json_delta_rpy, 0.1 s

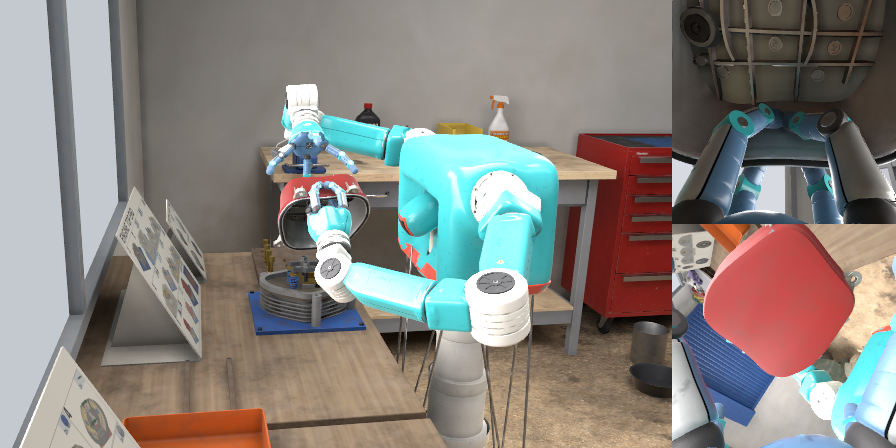R 377 51 1170, -2 76 -64, -100 -3 0, 126, tips 0 -90 112, 89 0 112, 0 90 112, -90 0 112. L 376 180 1164, 1 -83 55, 71 -38 -59, 2, tips 0 7 121, 8 0 123, 0 -9 122, -8 0 122. Base. Camera 600 1528 1469, -18 -95 -26, -98 17 3

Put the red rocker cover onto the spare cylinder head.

{"right": {"position": {"x": -0.6, "y": 7.6, "z": -6.3}, "rotation": {"roll": 0.8, "pitch": 0.6, "yaw": 0.5}}, "left": {"grip": 0.00}}
